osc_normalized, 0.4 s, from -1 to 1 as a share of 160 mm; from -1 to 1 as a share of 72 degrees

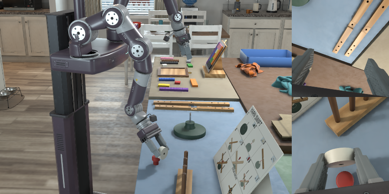R 425 -228 75, 66 -25 -71, -37 -93 -2, 49. L 388 378 364, 28 16 -95, -50 87 0, 94. Base. Camera 783 -1507 808, -30 89 -34, 95 32 0

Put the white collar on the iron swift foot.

[0.073, 0.324, 0.425, 0.256, -0.073, -0.141, 0.17, 0.000, 0.000, 0.000, 0.000, 0.000, 0.000, -1.00, 0.000, 0.000, 0.000]
